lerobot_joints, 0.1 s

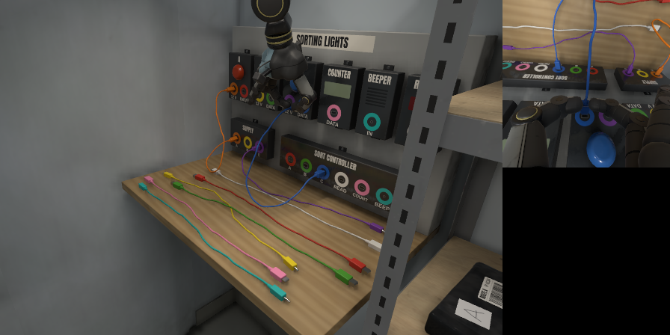R joints -27 51 -33 97 -112 -29 35, 869 69 246, 38 9 -92, -12 99 5, 8, tips 0 -18 158, 30 122 160, 0 14 160, -30 126 156. Torso joints 741. Camera 255 -535 447, 57 71 -40, 79 -62 3
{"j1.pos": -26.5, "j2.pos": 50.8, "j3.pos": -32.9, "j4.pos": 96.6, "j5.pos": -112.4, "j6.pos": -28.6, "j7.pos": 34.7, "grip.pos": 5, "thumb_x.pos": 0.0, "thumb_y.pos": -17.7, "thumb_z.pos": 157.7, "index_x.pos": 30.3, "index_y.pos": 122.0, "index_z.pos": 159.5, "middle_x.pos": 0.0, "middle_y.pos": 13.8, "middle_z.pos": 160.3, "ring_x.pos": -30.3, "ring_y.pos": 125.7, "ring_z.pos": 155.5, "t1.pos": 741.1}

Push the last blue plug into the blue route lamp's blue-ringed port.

{"j1.pos": -24.0, "j2.pos": 49.2, "j3.pos": -28.4, "j4.pos": 98.6, "j5.pos": -106.4, "j6.pos": -23.4, "j7.pos": 27.0, "grip.pos": 0, "thumb_x.pos": 0.0, "thumb_y.pos": 1.4, "thumb_z.pos": 145.1, "index_x.pos": 30.3, "index_y.pos": 122.6, "index_z.pos": 159.2, "middle_x.pos": 0.0, "middle_y.pos": -16.4, "middle_z.pos": 137.7, "ring_x.pos": -30.3, "ring_y.pos": 125.9, "ring_z.pos": 155.3, "t1.pos": 741.1}
